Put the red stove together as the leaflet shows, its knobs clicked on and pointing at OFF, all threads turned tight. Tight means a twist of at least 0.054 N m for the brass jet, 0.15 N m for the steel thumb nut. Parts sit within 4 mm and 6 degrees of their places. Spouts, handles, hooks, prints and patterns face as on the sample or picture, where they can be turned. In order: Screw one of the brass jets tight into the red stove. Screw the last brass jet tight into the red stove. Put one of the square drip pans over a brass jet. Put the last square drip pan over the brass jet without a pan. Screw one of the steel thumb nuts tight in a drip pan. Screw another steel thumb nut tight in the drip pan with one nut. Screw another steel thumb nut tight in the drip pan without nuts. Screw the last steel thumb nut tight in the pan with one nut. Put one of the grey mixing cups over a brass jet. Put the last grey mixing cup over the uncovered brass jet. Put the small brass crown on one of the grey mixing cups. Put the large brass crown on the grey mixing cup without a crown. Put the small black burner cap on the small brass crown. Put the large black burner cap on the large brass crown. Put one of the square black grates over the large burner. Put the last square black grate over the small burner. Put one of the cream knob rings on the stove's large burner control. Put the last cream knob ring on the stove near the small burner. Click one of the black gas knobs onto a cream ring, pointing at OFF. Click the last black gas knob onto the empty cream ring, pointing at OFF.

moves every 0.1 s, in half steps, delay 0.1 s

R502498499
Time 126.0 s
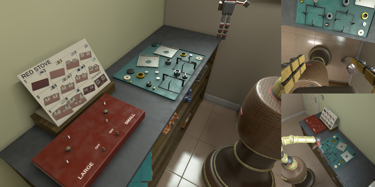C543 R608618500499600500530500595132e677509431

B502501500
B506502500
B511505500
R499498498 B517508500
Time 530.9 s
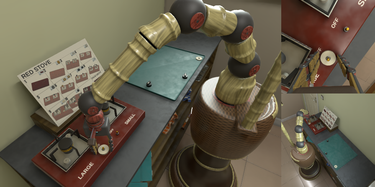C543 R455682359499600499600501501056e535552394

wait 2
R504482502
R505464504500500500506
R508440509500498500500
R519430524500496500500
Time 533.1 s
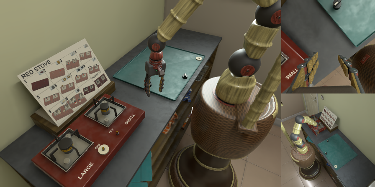C543 R516670443498600499594502533062e582520431

R582504612502488499500
R582504612503488498500
R581504610503488498500
R581504610503490498500
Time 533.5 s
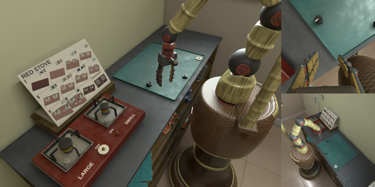C543 R533671466499600499591502541062e590519437

R582504612503490498500
R582504612503488498500
R582504612503488498500
R582504612503488498500
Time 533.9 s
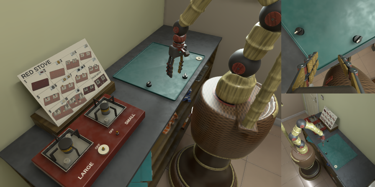C543 R550672489498600499588502548062e594519444

R582504612503488498500
R582504612503488498500
R581504613503488498500
R582504612502488496500
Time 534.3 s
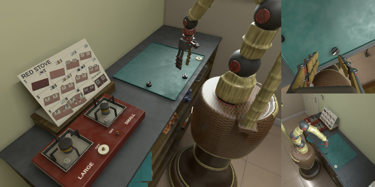C543 R567674513498600499583502556062e597521455

R582504612502488496500
R582504612503488498500
R582504612503490498500
R581504610503490498500
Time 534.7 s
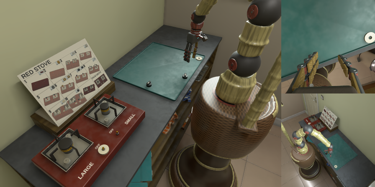C543 R584675536498600499578502563062e601525469

R581504610503488498500
R581504610503488498500
R576510601503490498500
R567516590503490498500
